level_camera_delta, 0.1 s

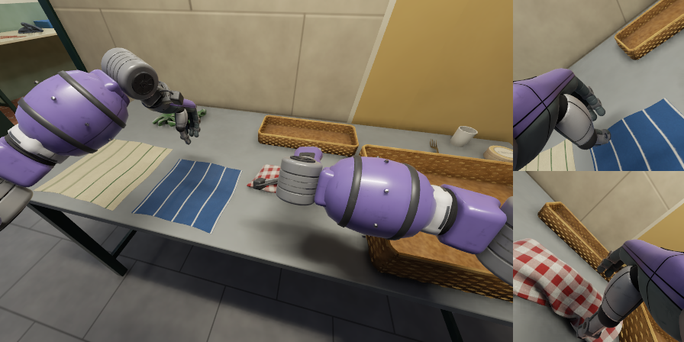R 135 378 387, 29 91 29, 21 -36 91, 86, tips 15 -4 124, 21 97 125, 4 97 126, -13 98 122. L -187 311 480, 1 100 0, -25 0 -97, 22, tips 15 -28 124, 21 -65 126, 4 -65 125, -12 -66 122. Base. Head 14 43. Camera 470, 0 68 73, 100 0 0

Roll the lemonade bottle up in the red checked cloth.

R504500488510496510500t500500500i500501500m500500500 L500500500500500500501t500501500i500500500m500499501r500501500 B500500500
